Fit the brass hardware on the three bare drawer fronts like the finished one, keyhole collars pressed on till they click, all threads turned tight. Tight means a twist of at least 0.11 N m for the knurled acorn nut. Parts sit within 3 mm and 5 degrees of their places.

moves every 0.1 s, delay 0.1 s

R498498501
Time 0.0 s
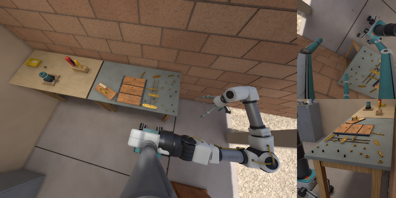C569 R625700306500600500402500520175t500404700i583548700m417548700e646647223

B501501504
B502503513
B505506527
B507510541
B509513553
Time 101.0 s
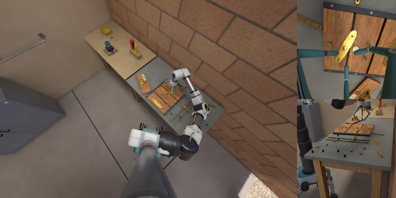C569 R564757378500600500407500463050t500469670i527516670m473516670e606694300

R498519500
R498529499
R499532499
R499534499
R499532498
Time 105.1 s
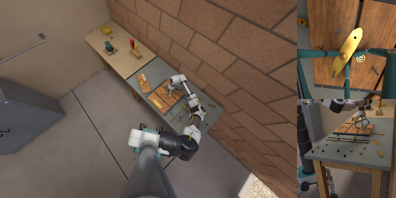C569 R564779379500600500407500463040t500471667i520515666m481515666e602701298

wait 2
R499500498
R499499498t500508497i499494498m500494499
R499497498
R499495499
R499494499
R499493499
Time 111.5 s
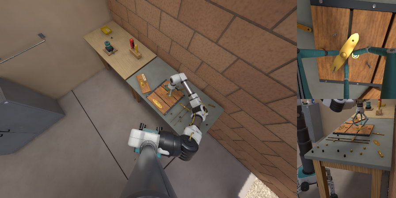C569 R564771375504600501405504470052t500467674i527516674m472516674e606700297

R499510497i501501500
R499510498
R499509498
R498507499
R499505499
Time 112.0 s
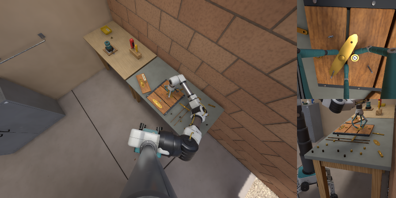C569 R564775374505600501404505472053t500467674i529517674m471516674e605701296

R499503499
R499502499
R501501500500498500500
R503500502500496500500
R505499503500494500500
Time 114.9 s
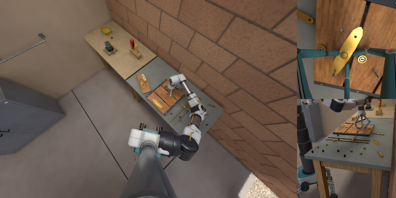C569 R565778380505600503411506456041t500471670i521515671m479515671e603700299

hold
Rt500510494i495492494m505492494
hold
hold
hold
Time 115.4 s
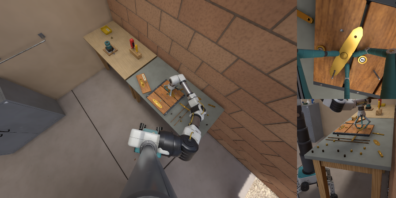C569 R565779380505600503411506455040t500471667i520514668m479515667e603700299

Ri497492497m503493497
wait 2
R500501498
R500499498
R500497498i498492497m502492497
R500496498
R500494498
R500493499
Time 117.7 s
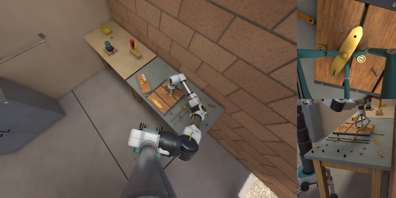C569 R565776379505600502411505455040t500470668i521513667m480514667e604699299

R499492499
hold
R499495499
hold
hold
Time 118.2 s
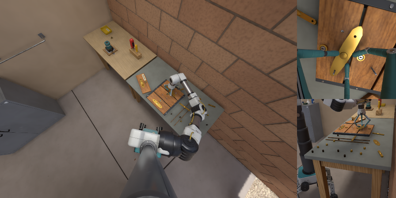C569 R565775379505600502411505455040t500470668i521513667m480514667e604698299

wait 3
R499497499500500499500
R498496499500500498500
R498494499
R499493500500499498500
R499492500499498499500t500513494i499493499m500493499
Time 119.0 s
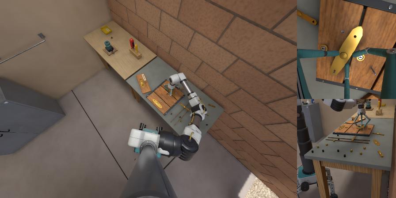C569 R565774379506600502411506455040t500470668i521513667m479514667e604698299

R500492500499497499500
R500492500498496499500
R501493500498495499500
R501493500498495499500
R501494500499496499500
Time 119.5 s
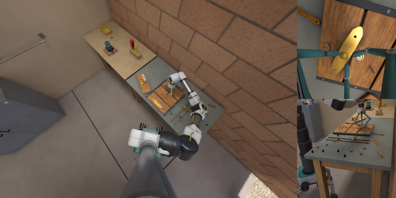C569 R565772379507600500413507452040t500470668i520514667m479514667e603697301

R500495500500497499500
R500497500
hold
hold
hold
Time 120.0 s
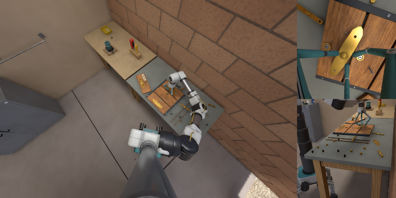C569 R566771380508600500415507448040t500470668i520514667m479514667e603696301

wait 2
R499497499499500500500
R499497499498499500500
R499497500497497500500
R500497500498495500500
R502498500499493500500
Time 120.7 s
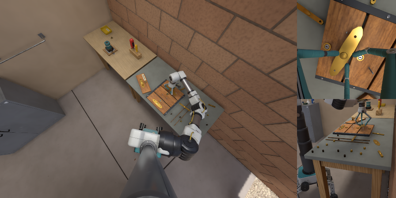C569 R566770380508600498416506446040t500470668i520514667m479514667e603695302

R503498501500492500500
R504498501500491500500
R504498502500490500500
R503498501500491500500
R503498501500491500500
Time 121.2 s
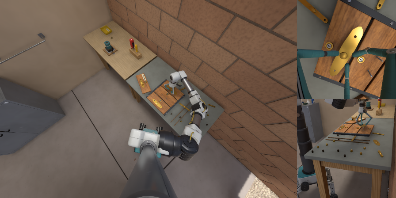C569 R568770380508600498423505437040t500470668i520514667m479514667e603694302

R502498501500493500500
R502498501500494500500
hold
hold
hold
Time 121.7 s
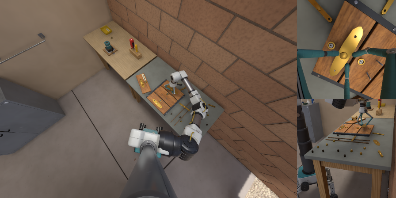C569 R569770381508600499427505432040t500470668i520514667m479514667e604694302

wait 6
R498499499501500500500
R498500499502500501500
R499501499503500502500
R499501499503500502500
R499502499503500502500
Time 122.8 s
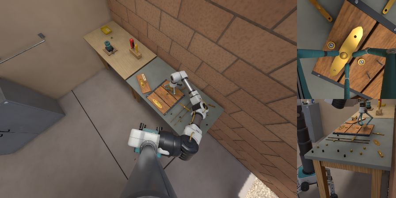C569 R569771381507600500427505431040t500470668i520514667m479514667e605694301

R499502499503500502500
R499502499503500502500
R499502499503500502500
hold
hold
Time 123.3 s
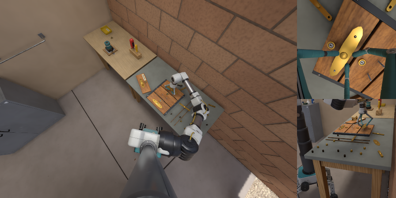C569 R569772381504600504427506432040t500470668i520514667m479514667e606695299

hold
hold
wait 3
R499500499499500501500
R500502499499500502500
R500504499499500503500
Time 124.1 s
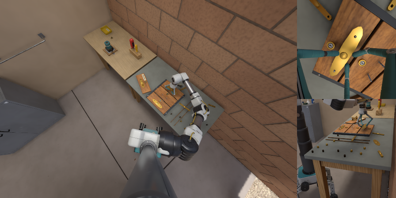C569 R569773381503600504427505432040t500470668i520514667m479514667e607696298

R499505499499500502500
R499505499
R499505499
R499506499
R499506499
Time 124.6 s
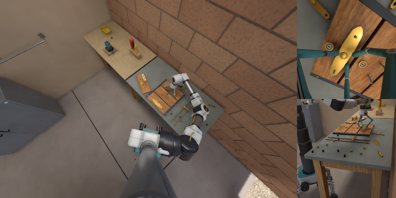C569 R569775381501600503427503432040t500470668i520514667m479514667e606697298

R499506499
R499505499
R498504499
R498503499
R498502499
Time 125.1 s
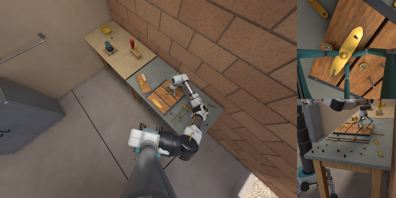C569 R569778381501600503427503432040t500470668i520514667m479514667e606698298

hold
hold
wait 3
Rt500506497i499496499m500496499
Rt500500501i499500500m501500500
Rt500499503i501501500m499501500
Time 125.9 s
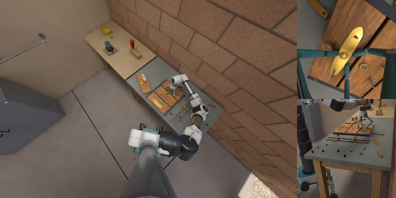C569 R569779381501600503427503432040t500470668i520514668m479514667e606698298

Rt500498506i502501500m498501500
Rt500497507
hold
R500502499t500496505
hold
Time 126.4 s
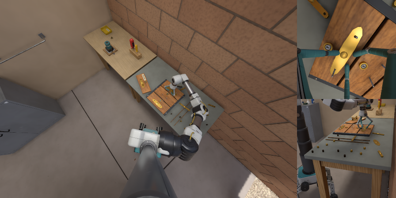C569 R569778382501600504427504432043t500470673i522515668m477515668e606698299

R500501499t500492512i503501500m497502500
R500497499t500491513
R500497499i502501500m498501500
hold
Rt500491504
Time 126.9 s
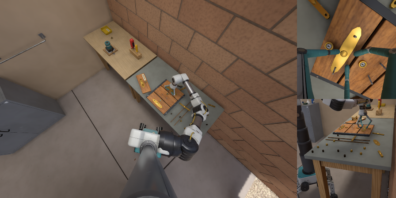C569 R569775382502600505427504432047t500470683i525516668m475517668e607697299

Rt500490503
Rt500489503
Rt500492501
R500503499
R501499499t500493501
R502492499499499501500
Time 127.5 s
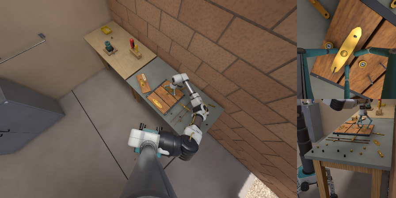C569 R569775382502600504427504432051t500464684i525516668m475517668e607697299

R509483497499497500500t500495501
R517473494500495500500t500498500
R532468489500492500500t500503498m500500501
R548470484500490500500t500507493i503501506m497501506
R563476480500489500500t500508490m497500506
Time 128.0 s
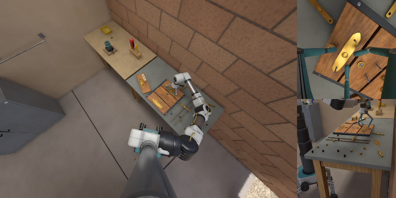C569 R573770380501600504430504429054t500459684i525516668m475517668e611694296

R572484477500488499500
R575492476500488499500i501499501
R576499475500488499500
R576504476500488499500
R576507476500488499500
